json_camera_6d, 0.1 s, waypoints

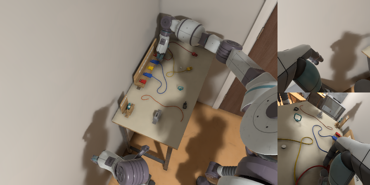R 168 -248 1657, 4 50 87, -47 77 -42, 4, tips 25 39 133, 27 73 135, 9 54 93. L -103 309 983, 5 50 87, 90 36 -26, 119, tips 21 14 152, 30 -130 154, 6 -130 154. Base. Camera 2130, -5 -50 -87
{"right": {"position": [0.168, -0.248, 1.657], "rotation": [0.881, 0.392, -0.266, -0.472, 0.775, -0.421], "gripper": 0.004, "thumb": [0.025, 0.039, 0.133], "index": [0.027, 0.073, 0.135], "middle": [0.009, 0.054, 0.093]}, "left": {"position": [-0.103, 0.309, 0.983], "rotation": [0.439, -0.790, 0.428, 0.897, 0.359, -0.258], "gripper": 0.119, "thumb": [0.021, 0.014, 0.152], "index": [0.030, -0.130, 0.154], "middle": [0.006, -0.130, 0.154]}, "base": [0.000, 0.000, 0.000]}

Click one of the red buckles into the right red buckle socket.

{"right": {"position": [0.162, -0.250, 1.658], "rotation": [0.884, 0.386, -0.262, -0.465, 0.776, -0.426], "gripper": 0.000, "thumb": [0.024, 0.043, 0.134], "index": [0.027, 0.072, 0.136], "middle": [0.009, 0.054, 0.093]}, "left": {"position": [-0.104, 0.309, 0.983], "rotation": [0.439, -0.790, 0.428, 0.897, 0.358, -0.258], "gripper": 0.119, "thumb": [0.021, 0.014, 0.152], "index": [0.030, -0.130, 0.154], "middle": [0.006, -0.130, 0.154]}, "base": [0.000, 0.000, 0.000]}
